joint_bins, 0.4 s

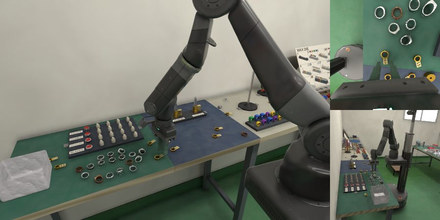R joints -52 50 92 7 35 119, 395 350 833, -3 8 -100, 95 30 0, 24. Torso joints 485. Base. Camera -235 500 1358, 86 -23 -47, -27 -96 -3

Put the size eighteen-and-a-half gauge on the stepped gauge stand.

128 135 127 129 122 127 55 128 128 128 128
